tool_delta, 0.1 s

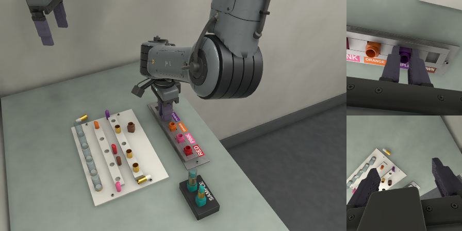R -340 404 781, 0 100 0, 11 0 99, 94. L -33 638 685, 0 100 -1, -43 0 90, 19. Base. Camera 668, -1 69 73, 100 1 0

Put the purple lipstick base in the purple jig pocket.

R500500500 L500500500500500500511
